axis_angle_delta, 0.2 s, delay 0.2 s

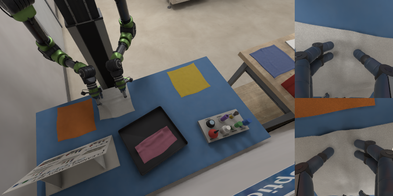R 368 -85 851, 6 0 -100, -99 13 -5, 37, tips 0 -27 145, 12 27 146, -12 27 146. L 377 89 850, 6 0 -100, 100 2 6, 37, tips 0 27 145, 12 -27 146, -12 -27 146. Base. Camera 922 85 1738, -45 15 -88, 36 93 -3

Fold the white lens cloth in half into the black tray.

right position: 1.4 -0.1 -0.6; rotation: 0.09 0.97 -0.24 4.5; gripper: 3.8; thumb: 0.0 -0.1 0.0; index: 0.0 -0.1 0.0; middle: 0.0 -0.1 0.0
left position: 1.7 -0.1 -0.6; rotation: 0.07 0.98 -0.17 5.0; gripper: 3.8; thumb: 0.0 0.2 0.1; index: 0.0 0.0 0.0; middle: 0.0 0.0 0.0
base: 0.0 0.0 0.0
